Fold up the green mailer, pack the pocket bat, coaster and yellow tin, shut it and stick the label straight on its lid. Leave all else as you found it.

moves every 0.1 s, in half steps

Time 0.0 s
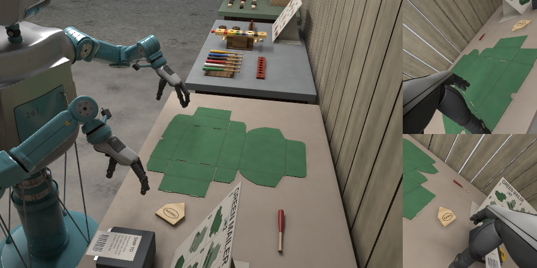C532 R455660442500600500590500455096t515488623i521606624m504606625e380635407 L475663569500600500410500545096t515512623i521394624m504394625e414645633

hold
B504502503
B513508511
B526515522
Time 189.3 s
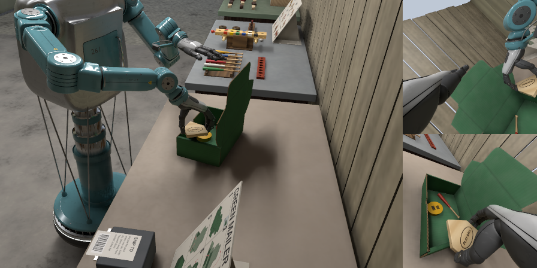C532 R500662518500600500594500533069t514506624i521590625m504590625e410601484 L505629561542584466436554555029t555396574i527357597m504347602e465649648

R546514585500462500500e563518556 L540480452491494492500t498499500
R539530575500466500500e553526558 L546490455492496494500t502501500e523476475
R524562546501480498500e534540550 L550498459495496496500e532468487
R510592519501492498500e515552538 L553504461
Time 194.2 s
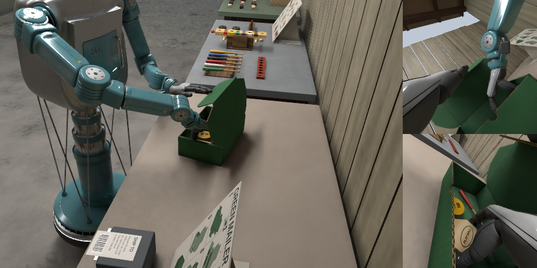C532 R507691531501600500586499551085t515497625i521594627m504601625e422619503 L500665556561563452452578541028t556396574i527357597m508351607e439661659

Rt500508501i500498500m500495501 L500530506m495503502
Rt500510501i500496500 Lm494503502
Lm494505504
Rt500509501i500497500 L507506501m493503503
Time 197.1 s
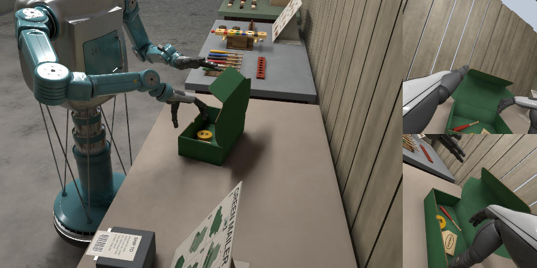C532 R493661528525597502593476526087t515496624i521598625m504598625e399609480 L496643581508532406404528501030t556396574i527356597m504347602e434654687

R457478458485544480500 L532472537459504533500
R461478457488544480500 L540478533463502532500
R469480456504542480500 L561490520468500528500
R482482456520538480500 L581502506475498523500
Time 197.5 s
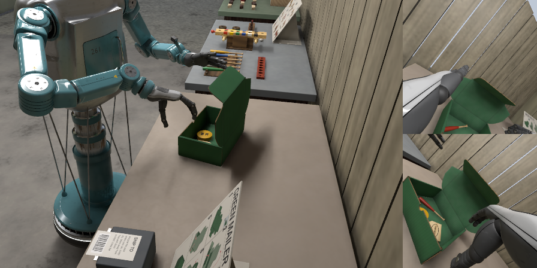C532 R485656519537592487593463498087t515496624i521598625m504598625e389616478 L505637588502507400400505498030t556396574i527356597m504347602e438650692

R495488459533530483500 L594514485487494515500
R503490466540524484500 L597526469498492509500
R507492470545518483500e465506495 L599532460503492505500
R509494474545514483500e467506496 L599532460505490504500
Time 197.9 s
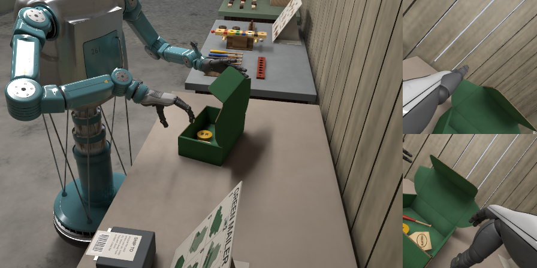C532 R485653512547588504585456470087t515496624i521598625m504598625e380619477 L525642583506501400400496494030t556396574i527356597m504347602e451650683

R512496476547512485500e470510498 L599532460505490504500
R514498478548510483500e475516502 L596532460505490504500
R514498478548510483500 L589530462503492503500
R514498478548508483500 L574526468503492503500
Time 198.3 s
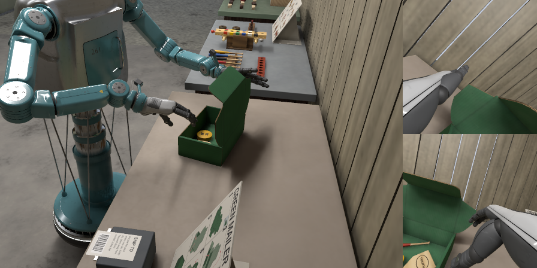C532 R489652508558576529576461449087t515496624i521598625m504598625e375622477 L546648575511503401401493488030t556396574i527356597m504347602e464647669

R514498480547508485500 L544514482
R515500482547508485500 L515506492
R515500482548510483500
R515500482550510484500 L500502500502500501500
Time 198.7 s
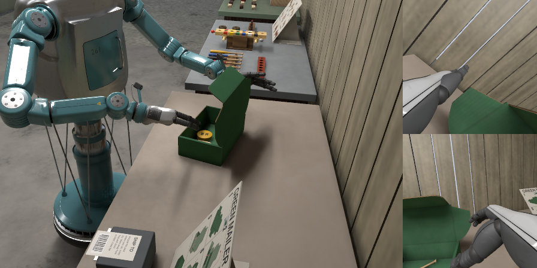C532 R492651505568555548569473433087t515496624i521598625m504598625e372628481 L551650572514504401401493486030t556396574i527356597m504347602e467646664

R515500482550508484500
R517500483548508483500
R516502484547510485500
R516502484546510486500
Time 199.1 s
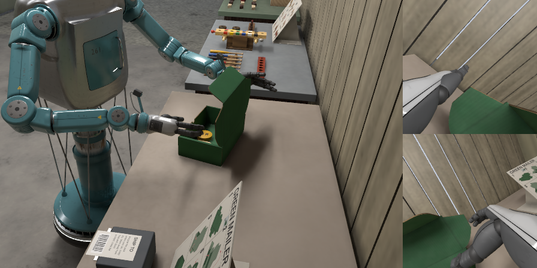C532 R496650501576527558562492422087t515496624i521598625m504598625e372637487 L551650572513505401401492486030t556396574i527356597m504347602e468645664

R514500486540508487500
R510500488533506489500
R506500492522504492500
R504500498512504495500
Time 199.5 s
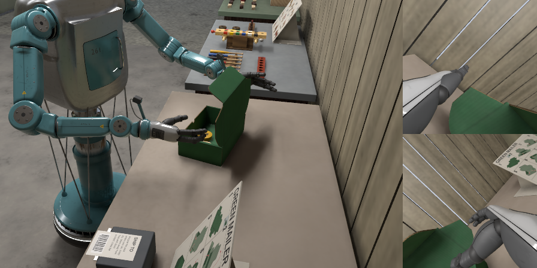C532 R498649499580506559559506419087t515496624i521598625m504598625e373643493 L551650572513505401401493486030t556396574i527356597m504347602e468645664

R503500500504502498500
hold
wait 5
R499500502
hold
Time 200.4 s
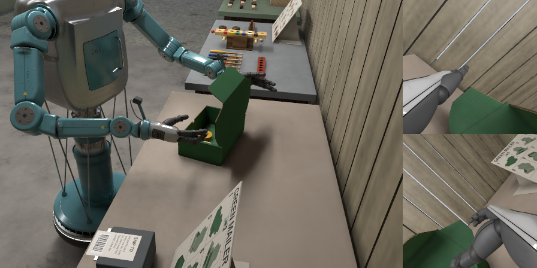C532 R498649499581505559558507419087t515496624i521598625m504598625e374644494 L551650572513505401401493486030t556396574i527356597m504347602e468645664

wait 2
Rt505503501i500503500m500501500
Rt533522500i501512497m500510500
Rt555550488i503531485m500525498
Rt553575468i505539475m500545485
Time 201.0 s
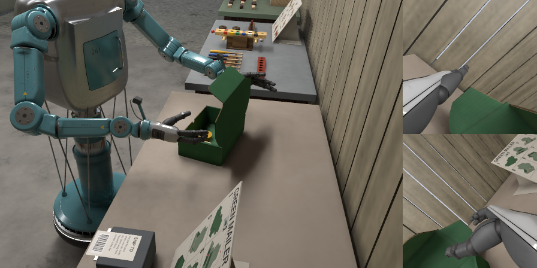C532 R498649499581505559558507419081t545513625i522610622m504608625e373644494 L551650572513505401401493486030t556396574i527356597m504347602e468645664

Rt520584453m500540482
Rt488567459m500526484
Rt482538475i501508492m500511491
Rt489514490m500507494
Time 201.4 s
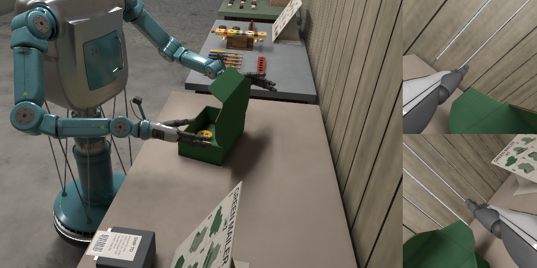C532 R498649499581505559558507419030t563599577i526641600m504648607e373644494 L551650572513505401401493486030t556396574i527356597m504347602e468645664

Rt492504499m500505495
R517500501t495502500 L505498494
R546500504 L514496480
R574502505m500501499 L516496477
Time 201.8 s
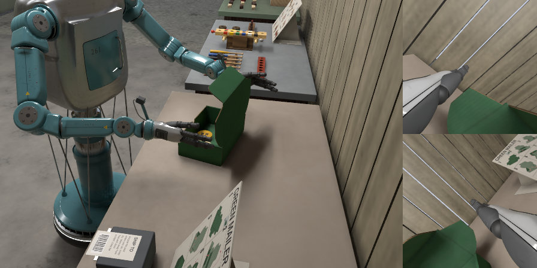C532 R502649499581505559558507419030t556603575i527644597m504653603e378644494 L553650571514505401401492486030t556396574i527356597m504347602e469645663

R593504505 L510498485
R593502505
R584500505
R563500509 L498500496
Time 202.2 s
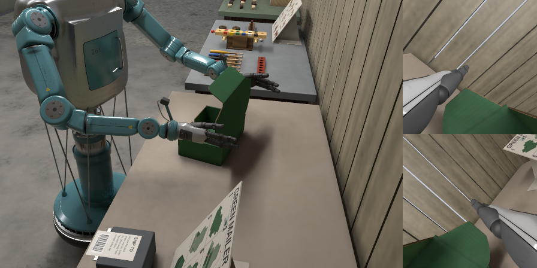C532 R521649500581504559559507419030t556604575i527644597m504654602e397640498 L554649569513505401401493486030t556396574i527356597m504347602e470644661

R537500515 L494500485
R515502520 L491500479
R507502519 L490500481
R503502518 L489502485
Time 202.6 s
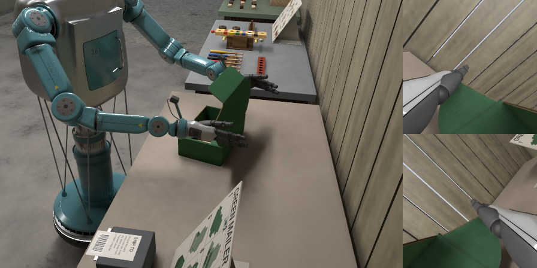C532 R526649504581505559558507419030t556604575i527644597m504654602e402639502 L552649565513505401401492486030t556396574i527356597m504347602e469645658

R497502519 L485502487t499499500
R494502523 L481502489
R494502526 L479504485
R496502530 L477506484
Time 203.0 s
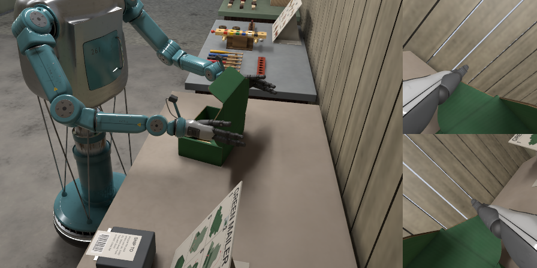C532 R524650506581504558558508419030t556604574i527644597m504654602e400642503 L550649565514504401401492486029t556396574i527356597m504347602e467647658

R492504535 L469510481t500500501
R486506535 L465510486e466522490
R481506531 L464508490500498500500t500501501e467522493
R481502531 L464508490t500500501
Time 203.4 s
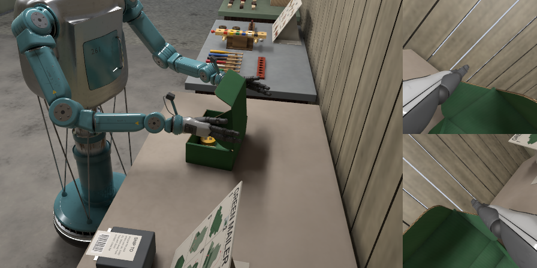C532 R522651512581505559558508419030t555604574i527644597m504654602e397646507 L543650563513505401401493486030t556396574i527356597m504347602e461651657

R483502530 L465508492t499500500
R484502528e483514511 L468506491t498499500
R483504530e483514511 L466506490
R484502531e486516517 L466506490t495498500
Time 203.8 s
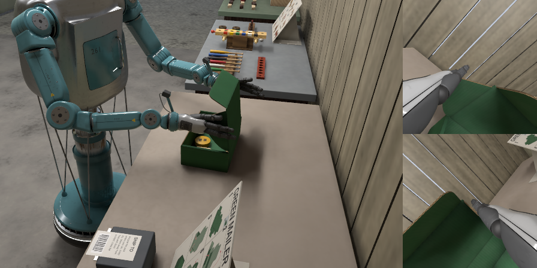C532 R518652518581505559558507419030t555604574i527644597m504654602e393650510 L537651561514505401401493486030t556396575i527356597m504347602e455655656

R487504531 L466506487
R493504533 L471504481t498500500
R501504540 L473502473
R504504542 L476502469t502501500
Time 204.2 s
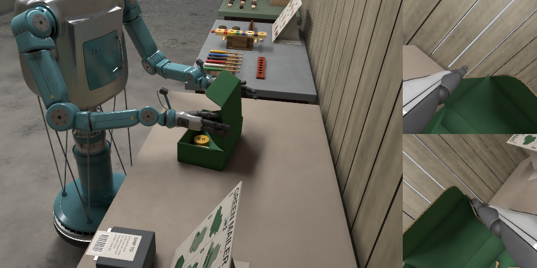C532 R516652524581504558558508419029t556605572i527644596m504654602e391653515 L531653558514505401401492486028t552395574i527356597m504347602e449658653

R505504535i500499501 L481500473t501501500
R502506523t499499503 L487500481t501500500
Rt498499503
R502504504
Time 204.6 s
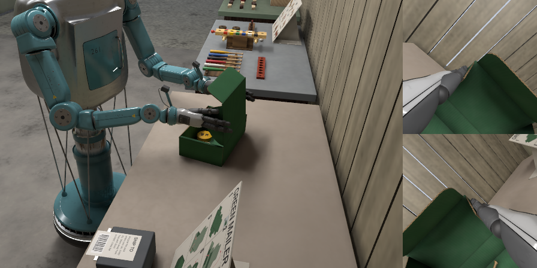C532 R516652529581505558558507419030t558603574i527643597m504654602e392654518 L528653555514504401401492486028t552395574i527356597m504347602e446659649

Lt502501501
Rt496500502 Lt504502501
hold
R499504504499498502500 L496502499503502500500t505503501
R481518510491500505500 L479516509512502495500t505503502
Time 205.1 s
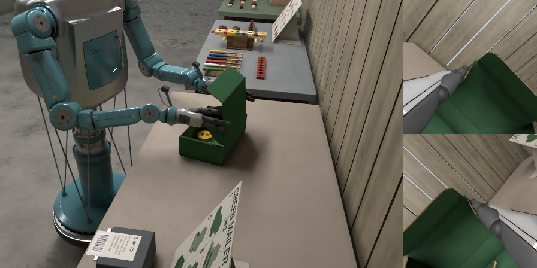C532 R516653529581505558558506419030t557603574i527643597m504654602e392654518 L527653555514506401401493486029t554395573i527356597m504347602e446659649

R462534518479502509500 L462530520522502490500t504502502
R448548519473500514500t496500503 L452544530529502488500t502502502
R445558519470498514500 L450554531530502486500t502502503
R447566516470498514500t495500504 L453564528532502487500
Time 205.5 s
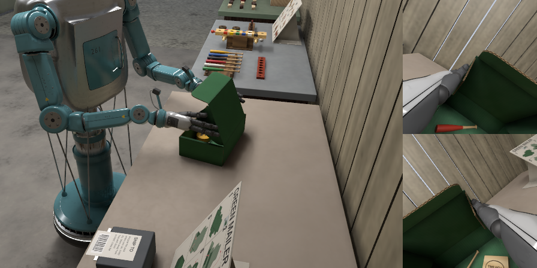C532 R505663532581523554557495418029t555605574i527643597m504654602e382658520 L518663562515523404401504485030t558396573i527356597m504347602e439661656

R452566514473498514500 L457568526530502489500t497501504
R458566509478498510500 L465566523523502491500t499501503
R465564507484498507500t498500501 L470566520516502493500t501502502
R475558505488500505500t499500500 L480560515512502495500t501501501
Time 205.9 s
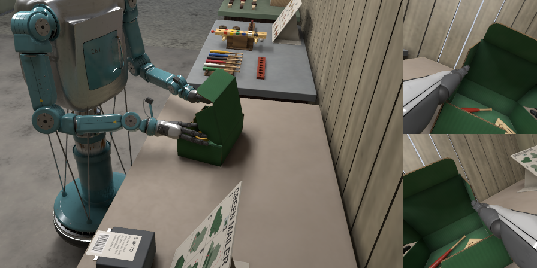C532 R497677534578536551558487419030t552604577i527644596m504654602e374660523 L511677567516536408402512488032t558398577i527356596m504347602e430663660

R482550503491500505500t501501498 L485550511508500496500t501500499i499500500
R490534502t503500498 L492534506506500500500t500499498i500501501
R494522500t504500498 L495520503t498498498
Rt502500499 L499508502i501500500
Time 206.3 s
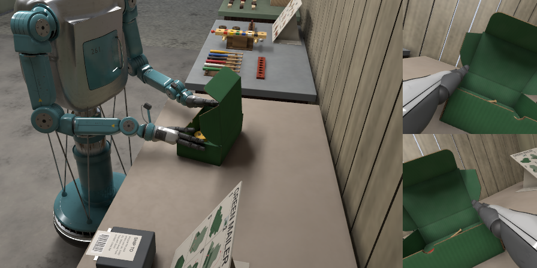C532 R495682534578539549558485420030t555604575i529644596m504654602e372662527 L510683568516539409402514488030t557397575i527356596m504347602e428663660

L500504500500500500500i499501501
Rt501500500i497499501
Rt499500500
R500506500i496499501
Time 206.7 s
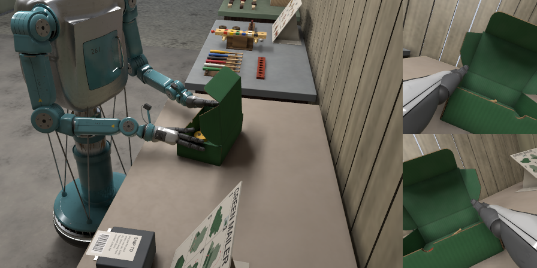C532 R495682534578539549558484420030t556604575i529644596m504654602e372662527 L510684568517539409402514488030t555396575i527356596m504347602e427663660

R496502483t497501500 L508498515
R486496454t499501500i495499502 L522492539
R486484426i495499502e485478427 L537480555
R492470413506500500500t502499500i500500501e492468413 L552464556496500502500
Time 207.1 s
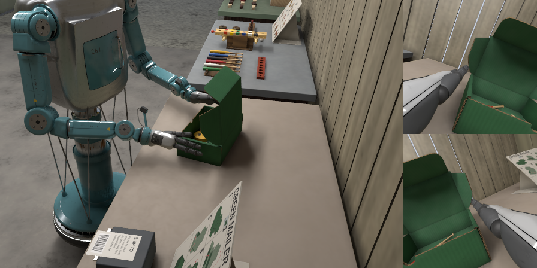C532 R493681523578539550558486420029t555604575i524643597m504654602e370660519 L515681576516538409402514488029t555396575i526357597m504347602e431662666

R516458422511498496500t501500500i502500500e514464421 L563452534489498504500
R548444446516498493500i502501499e544464438 L568442500484498507500
R571438465521498491500i501502498 L569438474479498509500
R580434473522498492500t501500500i501502498 L569436464479496509500e565482469
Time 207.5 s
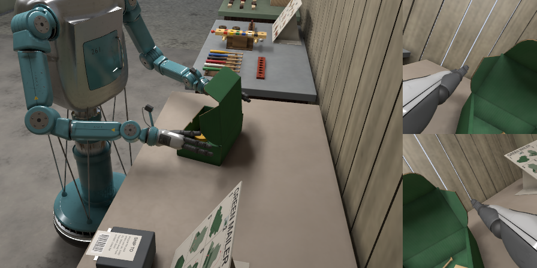C532 R503669513579528555559493420030t556604574i526644597m504654602e377652506 L529668575516528405401507485029t555396575i526357597m504347602e445658669

R576436478521496491500t500500499i501502498 L564440465481496507500
R566444480518498491500t500500499 L556444471482496506500
R549460494512498495500t499500500 L534460471488498505500
R530480517 L509482468
